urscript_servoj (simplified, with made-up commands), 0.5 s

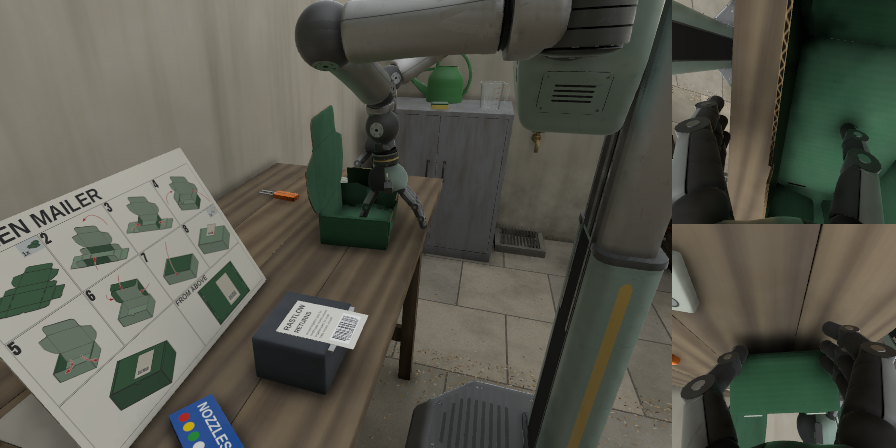R joints 88 62 -117 104 -45 18 -55, 455 -240 47, -6 51 -86, -99 -11 0, 85, tips 0 -53 145, 23 51 147, 0 50 146, -23 51 146. L joints 87 6 -114 105 -65 -1 18, 356 -19 27, -14 -1 -99, 97 18 -14, 126, tips 0 77 144, 23 -74 147, 0 -74 147, -23 -74 147. Torso joints 822. Base. Camera 168 901 460, 31 -85 -43, -94 -34 -1
right: servoj([1.5366, 1.0830, -2.0426, 1.8132, -0.7800, 0.3112, -0.9577])
right: rq_move(83)
right: set_thumb([0.000, -0.053, 0.145])
right: set_index([0.023, 0.051, 0.147])
right: set_middle([0.000, 0.050, 0.146])
right: set_ring([-0.023, 0.051, 0.146])
left: servoj([1.5239, 0.1066, -1.9867, 1.8287, -1.1429, -0.0157, 0.3070])
left: rq_move(0)
left: set_thumb([0.000, 0.077, 0.144])
left: set_index([0.023, -0.074, 0.147])
left: set_middle([0.000, -0.074, 0.147])
left: set_ring([-0.023, -0.074, 0.147])
set_torso([0.822])
set_base([0.000, 0.000, 0.0000])

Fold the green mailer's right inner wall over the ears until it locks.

right: servoj([1.5327, 1.0864, -2.0361, 1.8081, -0.7721, 0.3298, -0.9550])
right: set_thumb([0.000, -0.052, 0.145])
right: set_ring([-0.023, 0.050, 0.146])
left: servoj([1.5069, 0.1117, -1.9928, 1.7785, -1.1280, 0.0400, 0.2427])
left: set_thumb([0.000, 0.074, 0.146])
left: set_index([0.023, -0.074, 0.146])
set_torso([0.821])
